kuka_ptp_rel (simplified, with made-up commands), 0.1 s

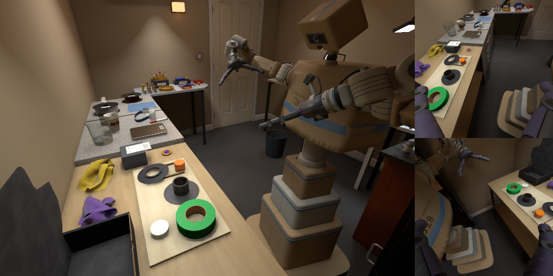R joints 118 67 -81 117 -50 47 -163, 336 -170 370, 5 84 -54, 95 -21 -23, 126, tips 0 -101 126, 0 101 130. L joints 75 76 -34 133 -62 26 -171, 353 213 313, 36 -75 -55, -91 -42 -3, 126, tips 0 100 127, 0 -102 128. Torso joints 498. Base. Camera 689 726 542, -18 -88 -45, -98 21 -3

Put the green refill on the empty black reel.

R: PTP_REL {A1 -0.03, A2 -0.07, A3 -0.05, A4 -0.11, A5 -0.02, A6 0.00, A7 -0.08}
L: PTP_REL {A1 0.01, A2 -0.09, A3 -0.05, A4 -0.11, A5 -0.07, A6 -0.03, A7 -0.08}
SET_base({forward 3.4, left 0.0, turn_left 0.32})
